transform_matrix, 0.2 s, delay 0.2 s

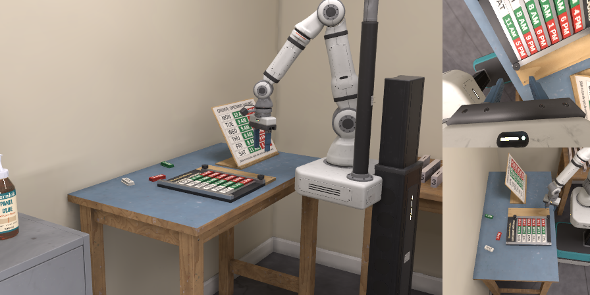R 341 153 160, 1 0 -100, 97 -25 0, 55. Base. Camera -915 1859 669, 63 -74 -24, -76 -65 0
matrix: 0.253 0.968 0.006 0.341 0.968 -0.253 0.005 0.153 0.006 0.005 -1.000 0.160; gripper: 0.055
base: 0.000 0.000 0.000

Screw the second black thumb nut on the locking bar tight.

matrix: 0.253 0.968 0.002 0.342 0.968 -0.253 0.003 0.153 0.003 0.001 -1.000 0.173
